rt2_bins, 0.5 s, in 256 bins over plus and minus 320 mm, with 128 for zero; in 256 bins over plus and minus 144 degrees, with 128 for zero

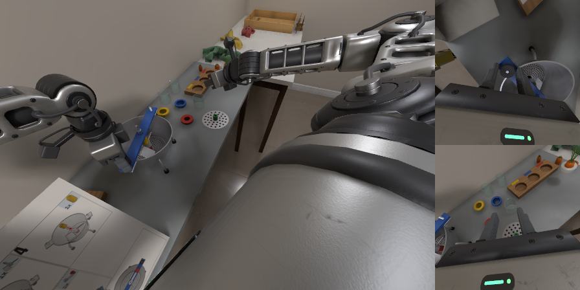R 495 -442 191, 81 -10 -58, -12 -99 0, 40. L 436 -41 144, 0 1 -100, 97 -23 0, 38. Base. Head -46 52. Camera 92 -54 513, 43 -44 -79, -72 -70 0

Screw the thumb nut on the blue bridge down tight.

0 128 128 128 128 128 128 161 128 128 128 128 128 126 214 128 128 128 128 128
